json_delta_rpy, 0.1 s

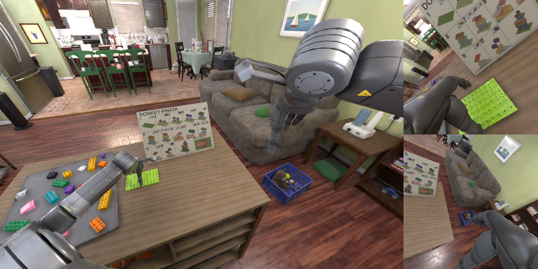R 437 7 427, 0 0 -100, 100 0 0, 96, tips 15 -12 123, 21 106 124, 4 106 125, -13 107 122, -28 104 102. L 393 538 40, 0 0 -100, -71 -70 0, 96, tips 14 11 123, 24 -104 125, 6 -107 125, -10 -40 59, -22 -39 54. Base. Camera 71 40 661, 73 35 -59, 43 -90 0

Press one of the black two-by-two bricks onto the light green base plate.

{"left": {"index": {"index_x": 0.1, "index_y": -1.4, "index_z": 0.4}, "ring": {"ring_x": 0.0, "ring_y": -0.7, "ring_z": 2.5}}}
